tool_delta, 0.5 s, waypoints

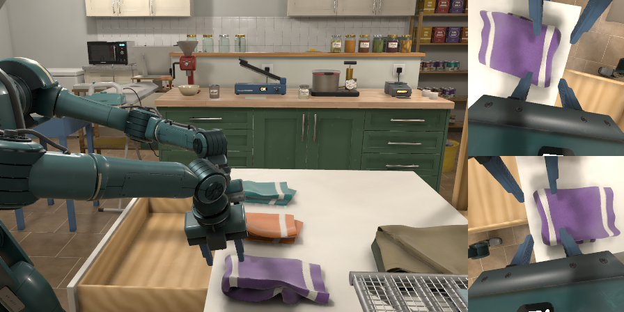R -18 432 763, 15 91 39, 99 -16 -2, 52. L -16 434 852, 18 93 -32, -98 20 3, 52. Base. Camera 1312, 0 28 96, 100 0 0

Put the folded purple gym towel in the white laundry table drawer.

R496508511513501503497 L496494513490499495501 B500500500
